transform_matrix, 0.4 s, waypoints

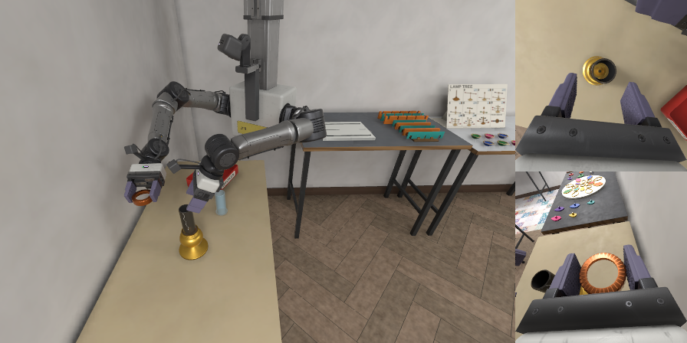R 798 43 221, 80 52 -29, 54 -84 -1, 59. L 725 176 210, 37 -38 -85, -72 -69 0, 64. Camera 1109 610 679, -72 -41 -56, -50 87 0
right matrix: 0.249 0.542 0.803 0.798 0.154 -0.841 0.519 0.043 0.956 -0.006 -0.293 0.221; gripper: 0.059
left matrix: 0.587 -0.722 0.366 0.725 -0.611 -0.692 -0.385 0.176 0.531 0.002 -0.847 0.210; gripper: 0.064

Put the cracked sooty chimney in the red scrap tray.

right matrix: 0.249 0.538 0.806 0.799 0.153 -0.843 0.515 0.043 0.956 -0.005 -0.292 0.221; gripper: 0.046
left matrix: 0.677 -0.668 0.307 0.738 -0.611 -0.744 -0.272 0.157 0.410 -0.004 -0.912 0.208
